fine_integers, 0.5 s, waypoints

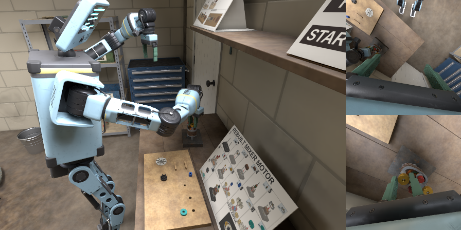R 551 -240 957, 0 0 -100, -24 97 0, 29. L 432 11 1317, 0 0 -100, 0 100 0, 110. Base. Camera -54 -992 1547, 46 74 -48, 84 -54 -2
55129,-24046,95671,-3726,31165,-16,2932,43180,1115,131675,6,-31390,-1,11000,0,0,0

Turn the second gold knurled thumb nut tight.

55074,-24011,95735,-20588,23696,-21,2932,43165,1099,131696,2,-31392,-4,11000,-3,0,-1
